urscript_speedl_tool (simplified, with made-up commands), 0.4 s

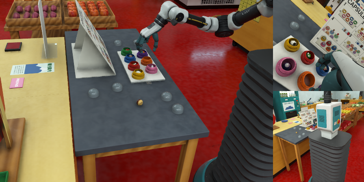R 86 555 1245, 0 100 0, -95 0 -31, 56, tips 15 11 124, 24 82 125, 6 83 125, -10 40 66, -22 39 59. Base. Camera 1463, 3 55 84, 100 -5 0

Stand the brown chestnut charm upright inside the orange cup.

speedl(in_tool([0.000, 0.000, -0.002, 0.00, 0.00, 0.00]), a=5)
rq_move(92)
set_thumb([0.000, -0.032, 0.002])
set_index([-0.011, 0.036, 0.002])
set_middle([-0.002, -0.070, -0.054])
set_ring([0.000, 0.000, 0.000])
set_little([0.000, 0.000, 0.000])
set_base([0.000, 0.000, 0.000])
